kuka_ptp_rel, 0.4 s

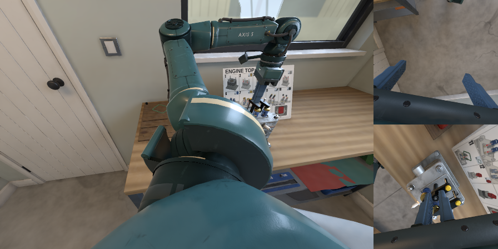R joints 130 55 47 105 -113 -93 10, -120 -567 222, 0 1 -100, 2 -100 -1, 13. L joints 114 18 -99 80 -67 93 -119, 488 53 225, 0 0 -100, 0 100 0, 110. Torso joints 367. Base. Head -77 40. Camera 48 -83 455, 17 -75 -64, -98 -22 0

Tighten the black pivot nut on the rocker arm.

R: PTP_REL {A1 -5.04, A2 2.50, A3 1.10, A4 0.08, A5 2.66, A6 -3.59, A7 42.61}
R: GRIP(0.0)
L: PTP_REL {A1 0.08, A2 -0.05, A3 0.05, A4 -0.12, A5 0.07, A6 0.12, A7 -0.05}
SET_torso({t1 -1.1})
